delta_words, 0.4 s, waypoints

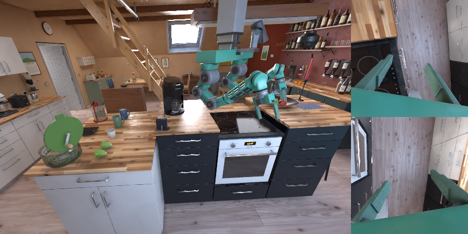R 553 396 795, 28 91 -31, 35 -40 -85, 104. L 869 399 1124, 28 93 -24, -38 -12 -92, 81. Base. Camera 753, -2 42 91, 100 4 0

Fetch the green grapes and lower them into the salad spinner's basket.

R right 0 tipaway 0 L right 81 down 7 away 131 tipaway 2 ccw 13 tipleft 4 B500500500
